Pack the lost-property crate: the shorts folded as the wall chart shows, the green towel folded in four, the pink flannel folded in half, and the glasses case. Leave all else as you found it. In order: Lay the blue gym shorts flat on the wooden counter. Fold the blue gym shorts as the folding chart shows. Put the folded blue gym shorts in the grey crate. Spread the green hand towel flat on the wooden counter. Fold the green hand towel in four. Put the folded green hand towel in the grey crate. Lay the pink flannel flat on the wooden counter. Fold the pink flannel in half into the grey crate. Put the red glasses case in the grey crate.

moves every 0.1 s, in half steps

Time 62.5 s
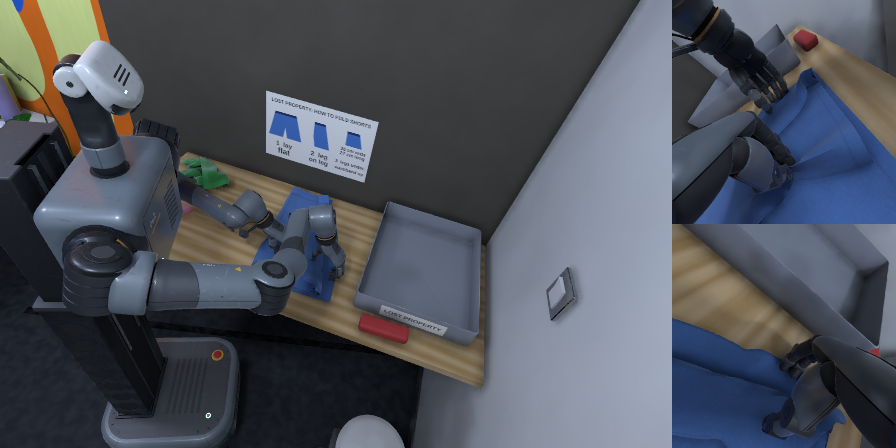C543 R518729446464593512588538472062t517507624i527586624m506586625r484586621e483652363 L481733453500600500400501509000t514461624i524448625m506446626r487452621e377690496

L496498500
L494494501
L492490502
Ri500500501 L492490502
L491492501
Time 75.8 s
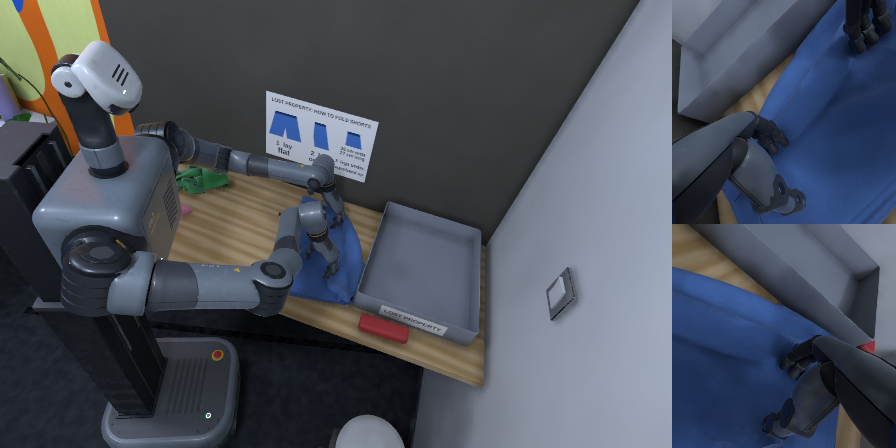C543 R513729448469595511590533471065t517507624i527590625m506588625r484586621e482654363 L516731500469594511409467525064t517493623i527412625m506413625r484414621e422680509

R475512505i500503500m500499500 L486508508m500501500
R472512507 L483510510m500501500
R468512509500500504500i500497500m500498499 L482510508i500502500
R468512512i499494500 L480510509
R468512512i499493500 L481510511i500504500
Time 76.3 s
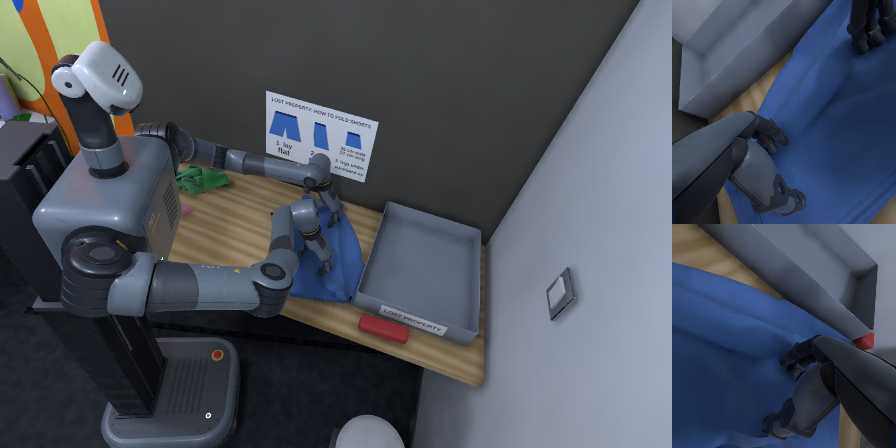C543 R508729449470595511590532471066t517507624i528593624m506587624r484586621e482655363 L513731501469595511409468525065t517493623i527410625m506413625r484414621e418680510

R469510511i499493500 L481508511i500504500
R468510509i499493500 L482508508i500504501
R468508509i499494501 L482508508i500504501
R470508508 L483508507
R471508510i500496501e498500508 L483508507
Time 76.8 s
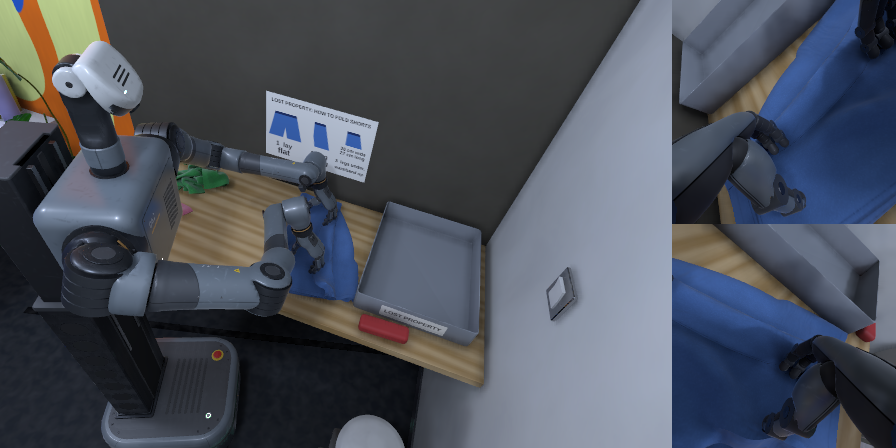C543 R501729451469595511590533471062t517507624i527586624m506586624r484586621e481656365 L509731503469595511409467525063t517493623i527414625m506414624r484414621e414680511

R469508511m500500501 L482508508
R469508511 L482508508i500502500
R469506511 L482508508
R469506511m500501500 L482508508
R469508511 L482508508
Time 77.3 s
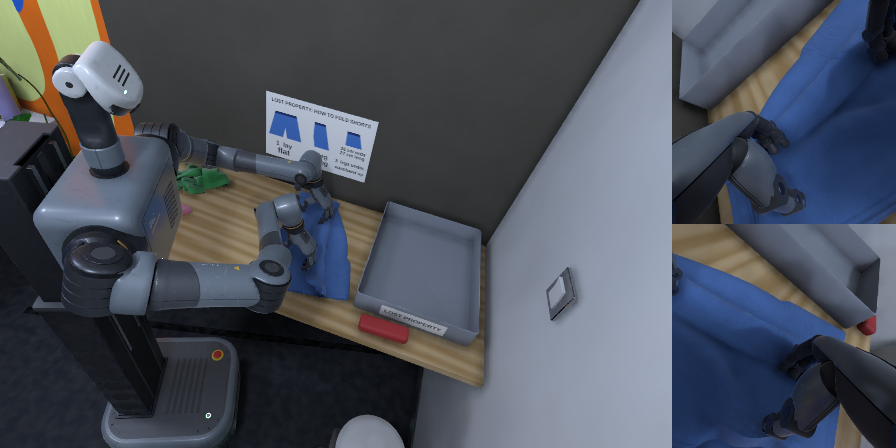C543 R495729453469594511590533471061t517507624i527585625m506585625r484586621e481656366 L505731504469594511409467525062t517493623i527415625m506414624r484414621e411679512

R469508511m500502500 L482508508
R468506509i500499500 L482508508
R468506509 L482508508i500500499
R471506510 L482508508
R471506510 L482508508
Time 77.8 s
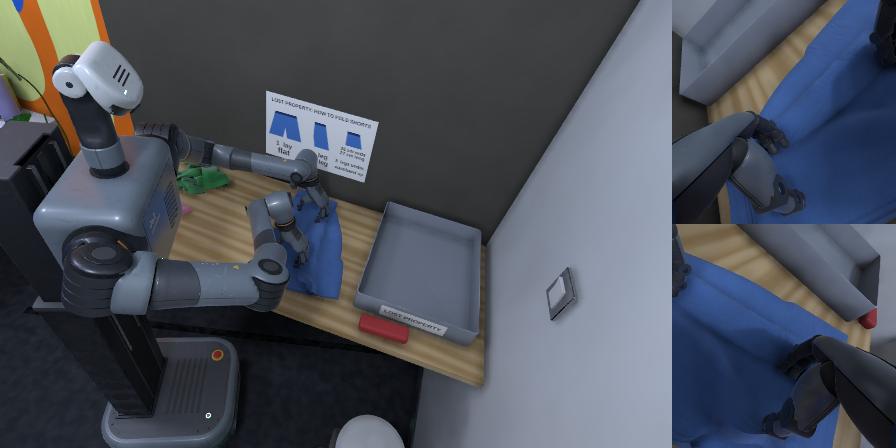C543 R488729456469594511590533471062t517507624i527586625m506586625r484586621e480657368 L501731505469594511409467525062t517493623i527415624m506414624r484414621e407679513

R469506511 L482506508
R469506511 L482506508i500500501
R473506509 L482508508
R476506507 L485508506i500500501
R481506507 L487508505
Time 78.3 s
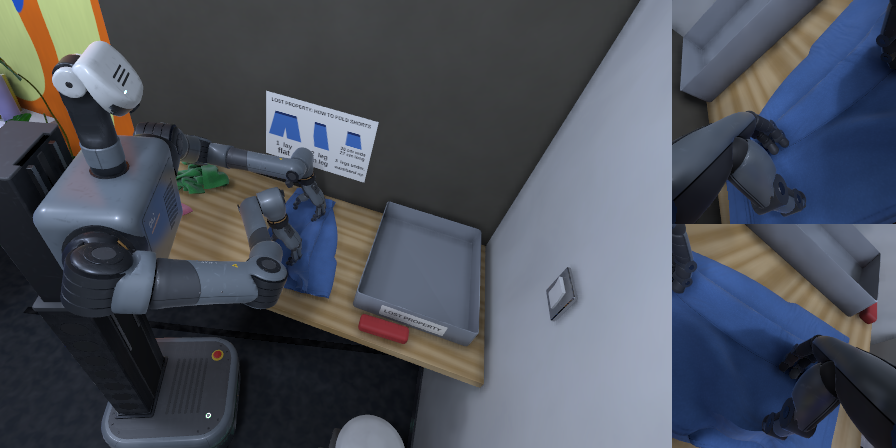C543 R482729458469594511590533471062t517507624i527586625m506586625r484586621e479658370 L498731507469595511409467525063t517493623i527414625m506413624r484414621e403678513

R483506507e498498508 L489508504
R489506504
hold
Lm500501501
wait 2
R496502500 L495504503
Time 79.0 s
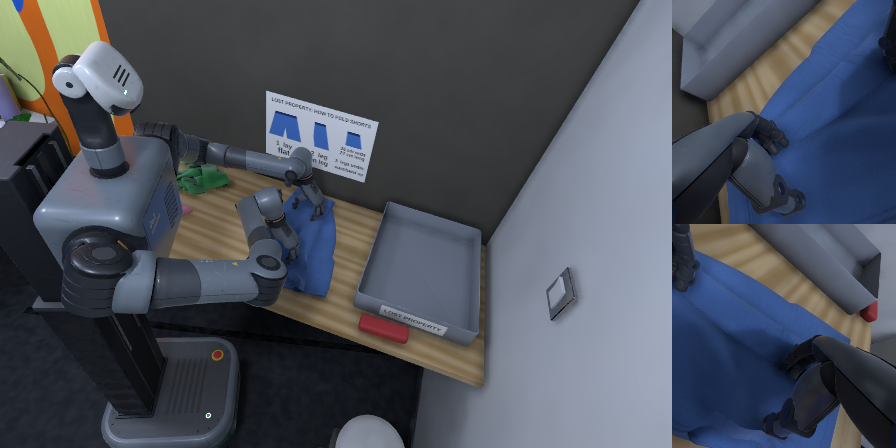C543 R481729458469594511590533471062t517507624i527586625m506586625r484586621e479657371 L497731507469595511409467525062t517493623i527414625m506414625r484414621e402678514

R497498502m500502500 L497498502
R497494502m500502499 L498494504m500500499
R498490501m500501499 L499492503
R500488500i500501500m500499500 L500488500
R502486499 L502486499m500499500
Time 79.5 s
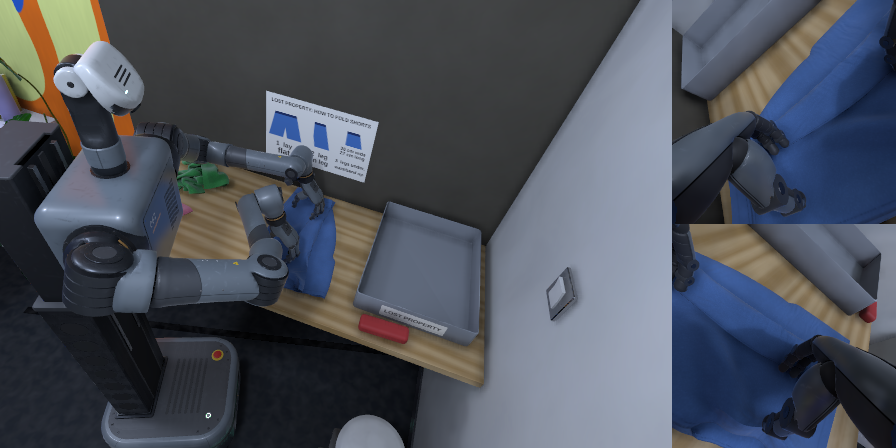C543 R480728459468594511590534471062t517507624i527584625m506588624r484586621e479657371 L496729507468594511409466525062t517493623i527414625m506414624r484414621e402677514

R502488499 L502488499
R500490500i500501500 L502490499
R500494500 L500494500
L500496500
hold
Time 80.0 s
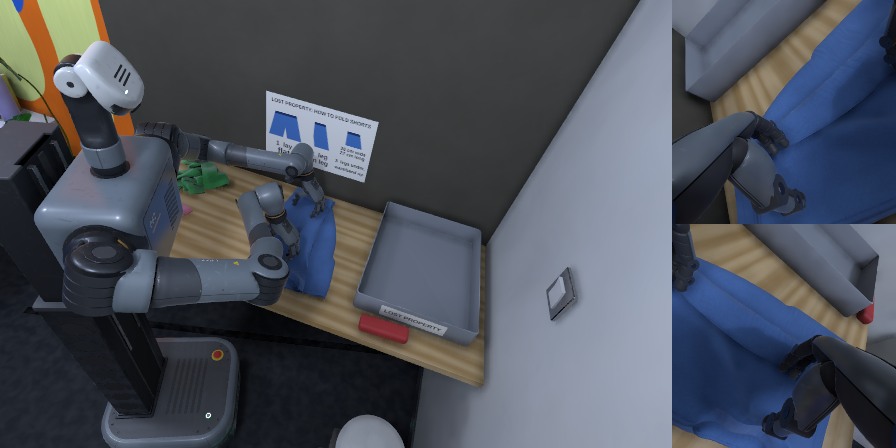C543 R480725458468594511589534471062t517507624i527586625m506587624r484586621e479656370 L497727507468594511409466525062t517493623i527414625m506414625r484414621e403677514

hold
R502500499499500498500t500502500i500497500m500497500r500497500 L502500499499500498500t500497500i500501500m500503500r500503500
R503500501498500497500t500508500i499492500m500492500r501492500 L501500497498500497500t500491500i499507500m500508500r501509500
R503500505499498494500t500512500i499488500m500488500r501488500 L502500496497500495500t500488500i499511500m500512500r501512500
R504500507498498492500t500511500i499488500m500488500r501488500 L502500496498500492500t500489500i499511500m500512500r501512500
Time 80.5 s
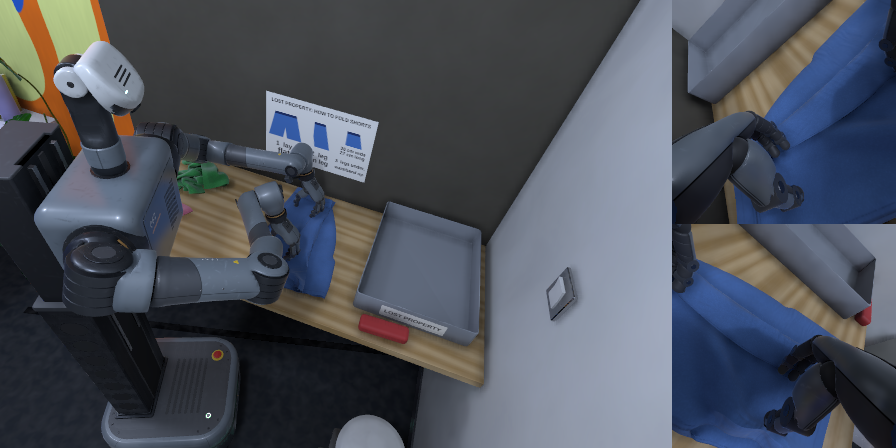C543 R481725459470595510590532471048t517514624i526578625m506579625r485579621e479656371 L497727507470595510409468525048t517485624i526421625m506421625r485422621e402677514

R506500506498498489500t500510500i499488500m500488500r501488500 L504500495497502490500t500490500i499512500m500512500r501512500
R508500505497498488500t500509500i499488500m500488500r501488500 L504500495496502489500t500491500i499513500m500512500r501512500
R508500505496498489500t500510500i499489500m500488500r501488500 L504498495496500489500t500491500i499513500m500512500r501511500
R508500505496498489500t500511500i499494500m500495500r500494500 L504500495497500488500t500490500i499507499m500506500r500505500
R506502506497498488500t500501500r500496500 L504500495497500488500t500499500m500501500r500504500
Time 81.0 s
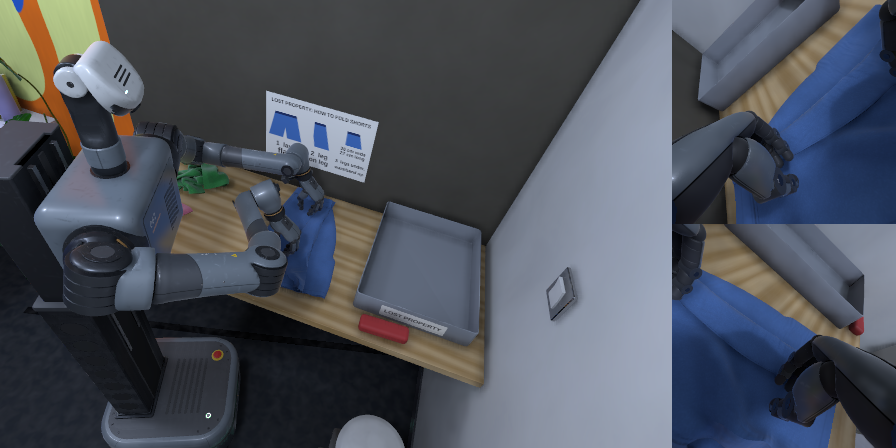C543 R483725460480598506594521472015t517529624i525561625m506562625r486561621e478654375 L499727506480598507406479527015t517471624i525439625m506439625r486439621e398679513

R506502503497498488500t501509497i499493498m500496499 L502500496496500489500t501491498i499507498m500504499
R505502501497498488500t500502500i500498500m500497500 L502500496496500489500t500498500i500501500m500502500
R504502502497498488500t501508498i500496499m500498499 L505500497496500489500t500494498i500502499m500502499
R503504501496498489500t502517494i499491496m500496498 L503500498496500489500t501483494i499508497m500505498
R504504500496498489500t500499500i500501500m500499500 L503502498496500489500t500499500i500500501m500501500
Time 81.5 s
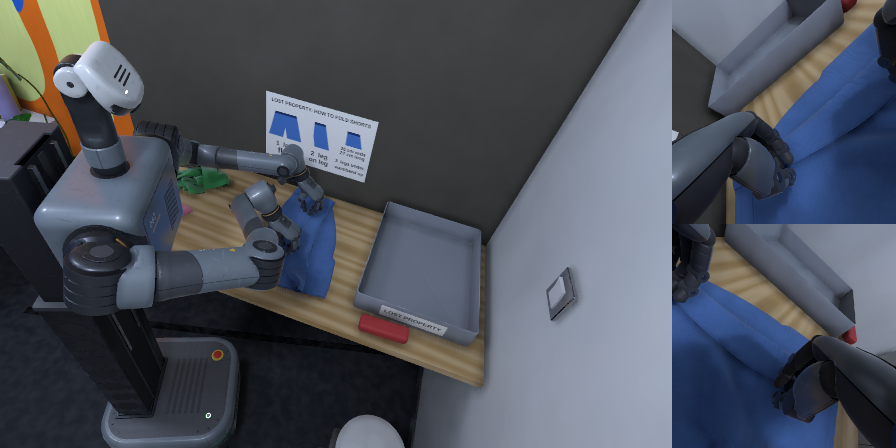C543 R485726461491600503596510474000t518540621i524554623m506558623r486559621e477654378 L500726505490600503404490527001t517461621i524445623m506442624r486441621e394681511

R503506498496498489500t499494502i500505501m500501501 L503506498497500488500t501493498i500503499m500502499
R503508498497498488500 L502508499498500489500t499508503i500495501m500497501
R502510499498498489500 L502510499497500490500
R500510500498498492500t500499501i500501501 L502512499497500490500
R500510500497498495500 L502510499498500492500i500499501
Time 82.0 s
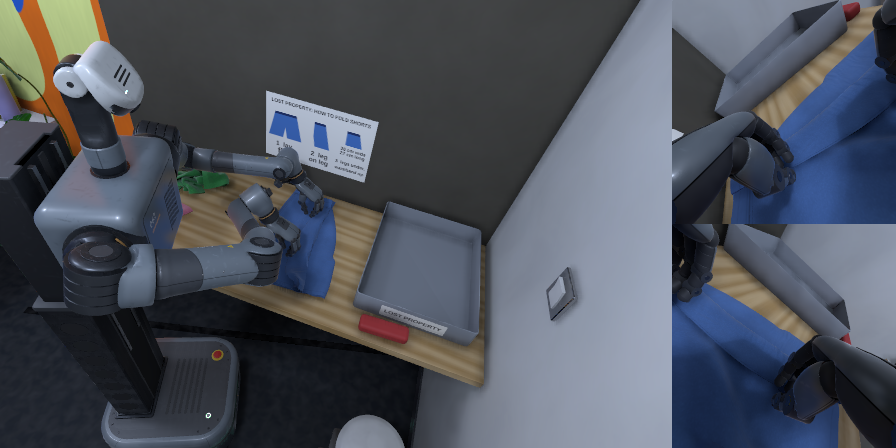C543 R486729460500600500597500475008t517534623i525559624m506559624r486559621e475654380 L501729504500600500404500527007t516465623i525441624m506441624r486441621e391683509

R500506500498500497500e497494506 L502506499
L500504500499500498500
R502500499501500497500
hold
R500500500500500500500
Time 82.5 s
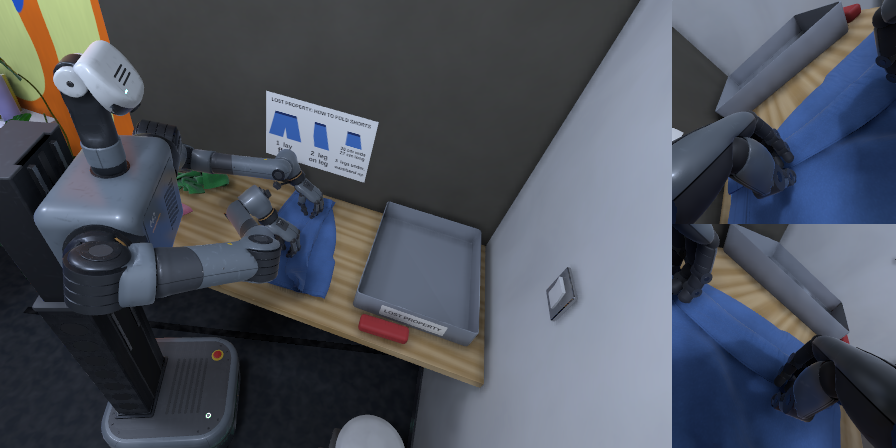C543 R487729460503600499597497476008t517534624i525559625m506559624r486559621e475653381 L502730504503600499404503527008t516466623i525441625m506441624r486441621e390683508

hold
hold
R500502500 L502502499
R502506499 L502504499
R502508499 L502506499
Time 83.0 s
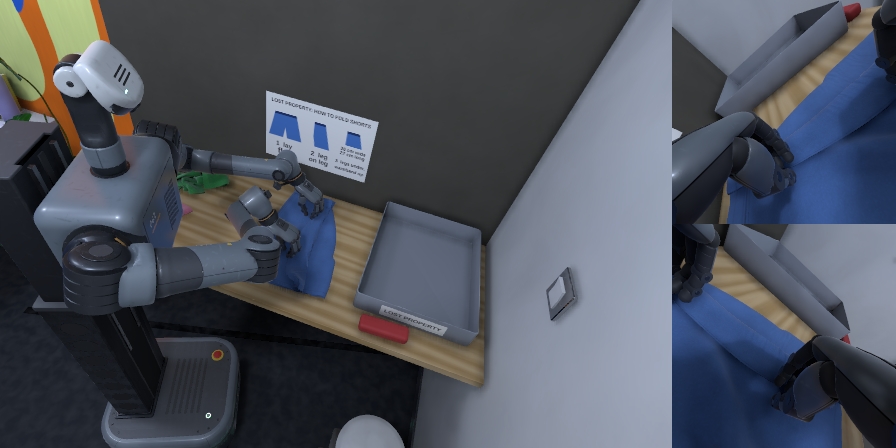C543 R487730460503600499597497475008t517534624i525559625m506559624r486559621e475654382 L502730504503600499404503527008t516466623i525441625m506441624r486441621e390684508

R502506499 L502508499
R502506499 L502508499
R502508499 L502506499
R501508497 L502506499
R501506497e499514494 L501508497
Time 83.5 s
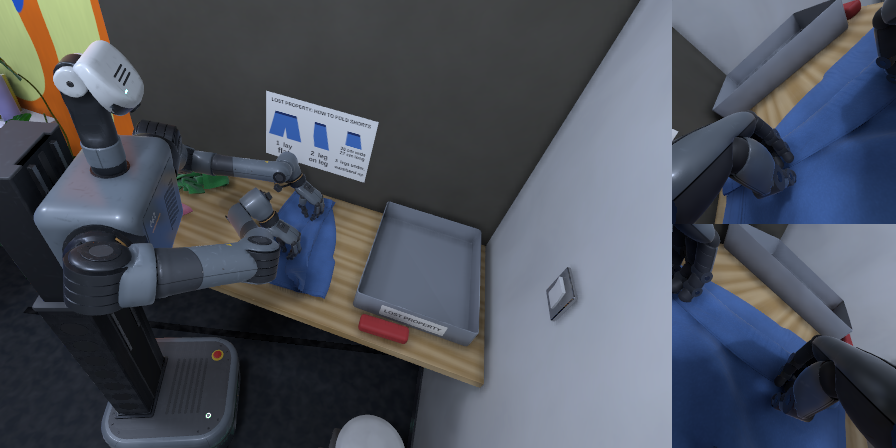C543 R487732460503600499597497476008t517534624i525559625m506559624r486559621e474654382 L502732504503600499404503527008t516466623i525441625m506441624r486441621e391684507

R502504499
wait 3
L500500500
Ri500501499
L500502500
R500502500 L500504500
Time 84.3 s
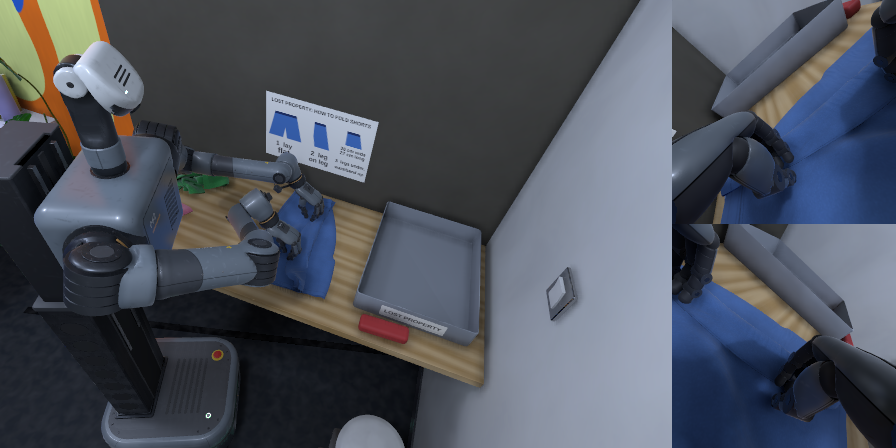C543 R487732460503600499597497475008t517534624i525559624m506559624r486559621e474656381 L502733504503600499404503527008t516466623i525441625m506441624r486441621e391685507

L500504500
R500502500i500500501m500501501 L500504500
hold
R500504500 L500504500
Rt499500499 Li500499500
hold
Lt501500500
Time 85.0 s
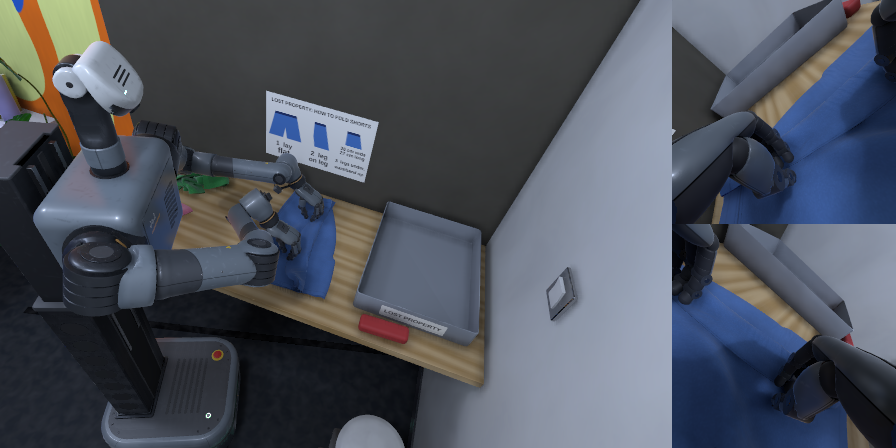C543 R487733460503600499597497475008t517534623i525559625m506559625r486559621e474656381 L502733504503600499404503527008t516466623i525441625m506441624r486441621e391685507

hold
hold
R502502499t500494500i501508500m500509500r499506500 L502504499t500507500i501493500m500493501r499494500
R503502498t500486501i501515500m500516500r499512500 L503504498t500514500i501485499m500485500r499490500
R507502496t501479500i502522499m500522499r499511500 L505502497t501521499i502478499m500479499r499488500
R508504498t501474499i503526498m500526498r499513500 L508502498t501526499i503473499m500475499r499487500
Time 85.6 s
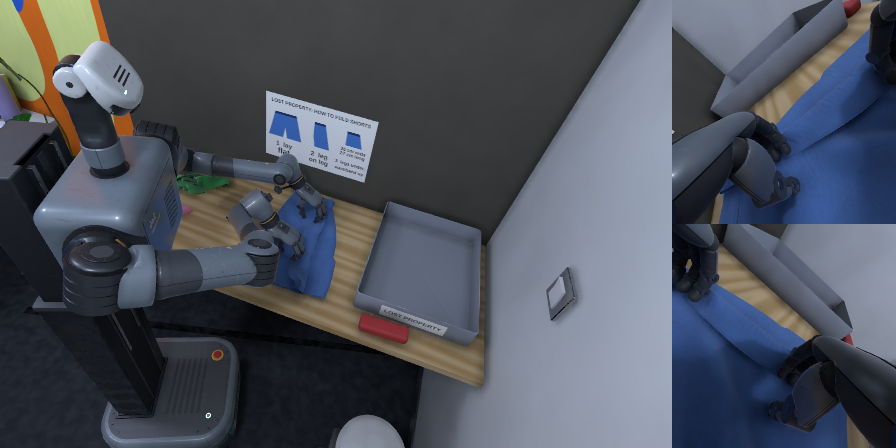C543 R488733460503600499597497475033t517523623i526572624m506573624r485569621e474656381 L503734504503600499404503527033t517477623i526428624m506428624r485431621e391685507

R508504498t501471497i503528497m500527497r499516500 L508504498t501529498i503472498m500473498r498483500
R506502499t501470496i503528496m500527496r498521500 L506504499t500531496i503473496m500473496r499484501
R503502498t501470495i502525496m500525496r498521500 L504502500t500531494i503474495m500474495r498482500
R503502498t501474493i501512500m500516499r499516499 L504502500t500527493i502479495m500477496r498481500
R506500499t500489497i500498503m500502503r499512499 L506500499i501489498m500485498r499487499
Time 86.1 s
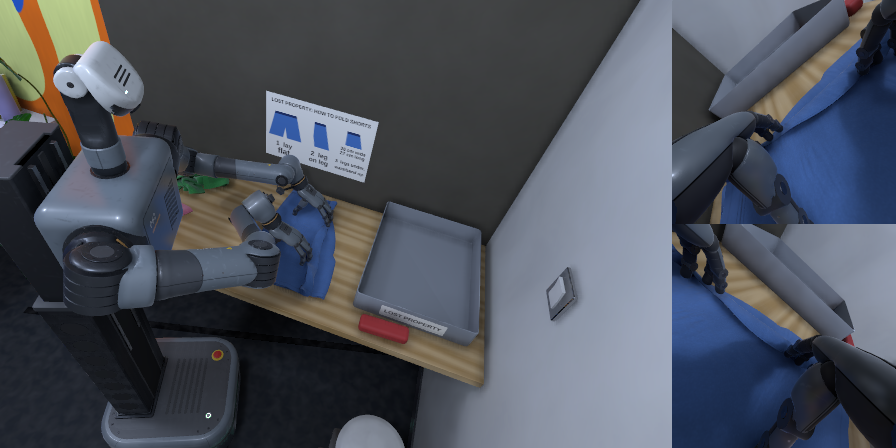C543 R490733459503600499597497476096t518476617i530613620m506614620r483600621e474656380 L505734503503600499404503527096t518524617i530382618m506383619r483401622e393685507

R508500498t499505502i499494503m500495504r499508500 L508500498t499494503i499506504m500504504r499493499
R508502498t499512505m500494503r499506500 L507502496t499486506i498518507m500512505r500500499
R505504497i500498501m500496502 L505502497t499473509i498523508m500517506r500504500
R505504497t500505502m500497501 L506502499t500463507i498525505m500516503
R506504499t500503501m500497501 L506506499t501455504i498525502m500516502r500503500
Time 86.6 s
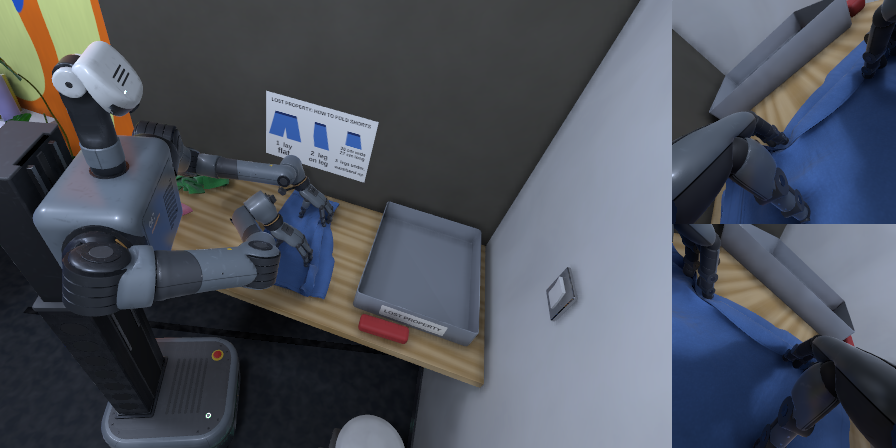C543 R491733459503600499597497476096t517485621i529607623m506609624r482607621e475656380 L506734503503600499404503527084t516503625i528408627m506398625r483401621e395686507

R508504498t500503501m500497501 L506508499t501469501i499515499r500504500
R508506498t499503501 L506510499t501488501i500505498m500504500r500505500
R510506497m500498501 L507508500t501502499i500500497m500504499r501506500
R510504497 L509508499t501501497i500502498m500507499r501510500
R510504497 L508506498t501504497i500500499m500505499r501512500
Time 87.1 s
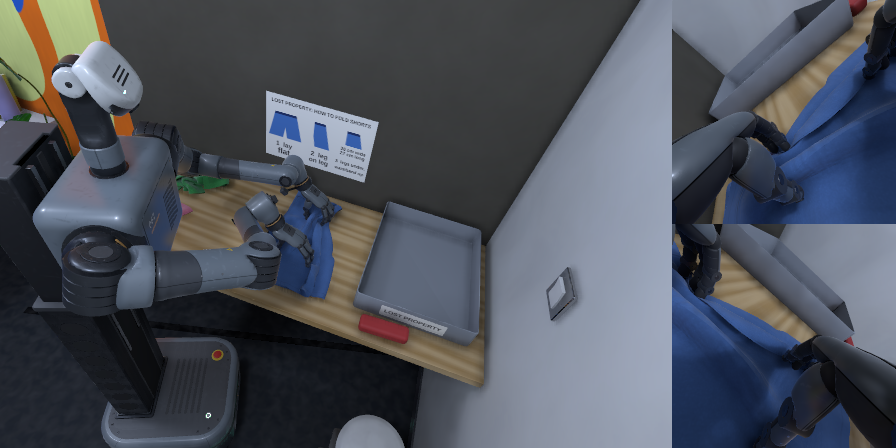C543 R493733458503600499597497476096t517487622i529606624m506605625r482607621e475656379 L508734502502600499404502527053t517486625i526422625m506413625r484412621e396686507

R508506498i500501500 L508504498t500504498i500498500m500502500
R510504497m500501501 L508504498t500501499i500500499m500502500r501508500
R510504497 L508502498m500503500r501506500
R510504497m500502500 L508502498t501499500i500501500
R510504497t500502501 L508504498m500502500r500503500
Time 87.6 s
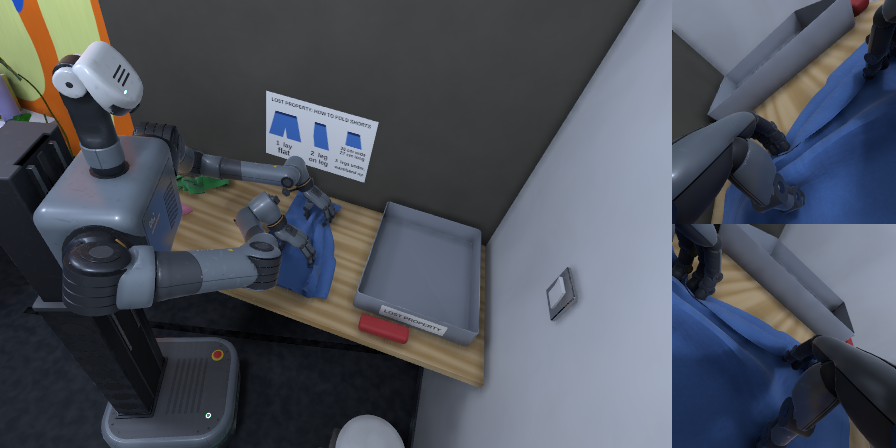C543 R494733458503600499597497476096t517487622i529605624m506606625r482607621e476656379 L510734501502600499404503527055t517490624i526421624m506416625r485423621e398686506

R510504497t500503501 L506504499r500502500
R510504497 L506502499i500501500
R510504497m500502500 L508504498
R510504497501500502500m500502499 L508504498t500498500
R510504497 L508502498
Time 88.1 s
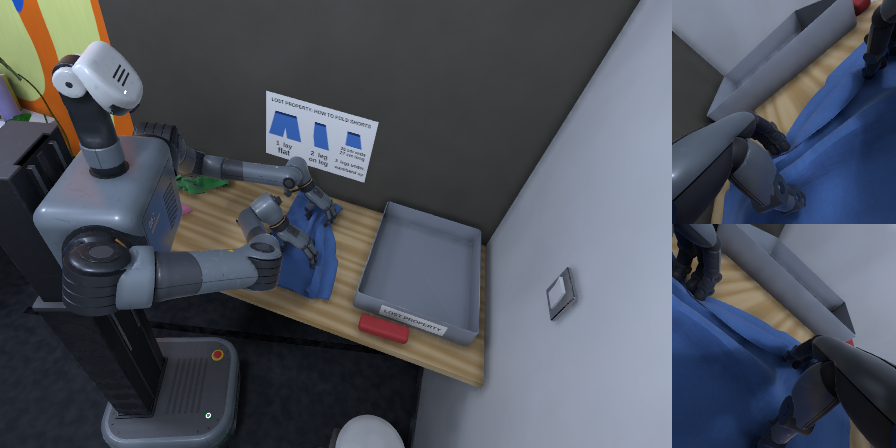C543 R496733457503600499597497476096t517488622i529605624m506607625r482607621e476656378 L511734501502600499404502527056t517492624i526422625m506417625r485424621e400687506

R508502498 L508504498
R508502498t501501500 L508504498
R508504498 L504502500t500498500
R510504497
R509502495i500502499
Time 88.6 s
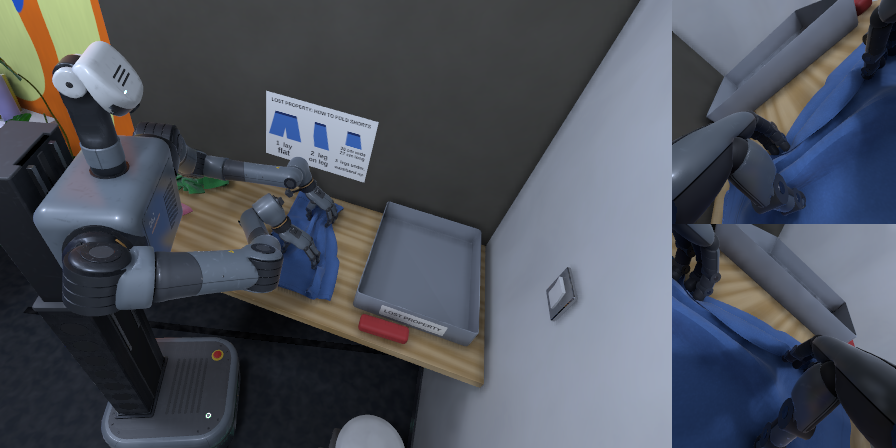C543 R497733457502600499597497476096t517488622i529605624m506608624r482607621e476656377 L512734501502600499404502527057t517493624i526422625m506417625r485424621e401687506

R508504498
R508504498i500503499m500500501 L502504499
Rt500502501
Rt500503500i500504498
R503504498i500503499
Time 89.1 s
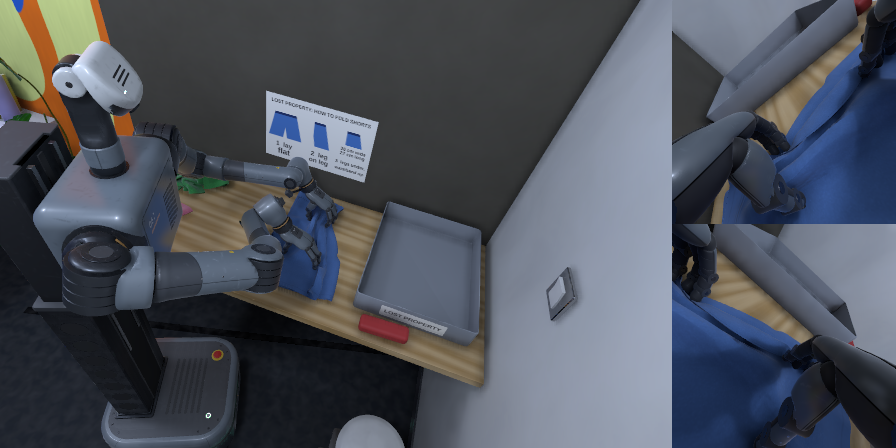C543 R498733457503600499597497476096t517489622i529606624m506607625r482607621e477656377 L512734501502600499404503527057t516493624i526422625m506417625r485424621e401687506

Rt500503500
Ri500501500
Rt500503501m500499500
hold
Rt500502500
hold
hold
Rt500502501
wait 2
Rt499501500i500499500m500501500
